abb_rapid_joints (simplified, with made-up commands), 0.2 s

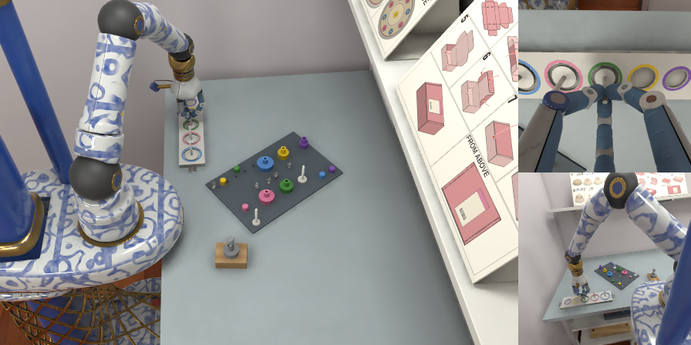R joints -68 38 -3 103 3 40 3, 254 428 62, 0 0 -100, 50 87 0, 3, tips 0 -8 146, 8 5 145, -9 5 146. Torso joints 554. Base. Camera 337 -819 1220, 7 65 -76, 99 -10 0
MoveAbsJ [-68.4,37.7,-3.5,102.5,3.1,39.7,3.0], v10, fine, tool0;
g_MoveTo 2.6;
Set_thumb [0.0,-8.2,145.9];
Set_index [7.9,4.9,145.4];
Set_middle [-9.0,5.1,145.7];
Set_torso [554.1];
Set_base [0.0,0.0,0.0];

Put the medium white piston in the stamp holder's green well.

MoveAbsJ [-68.4,37.7,-3.4,102.4,3.1,39.9,3.0], v10, fine, tool0;
g_MoveTo 2.3;
Set_thumb [0.0,-9.3,146.0];
Set_index [8.9,4.9,145.4];
Set_middle [-10.0,5.2,145.8];
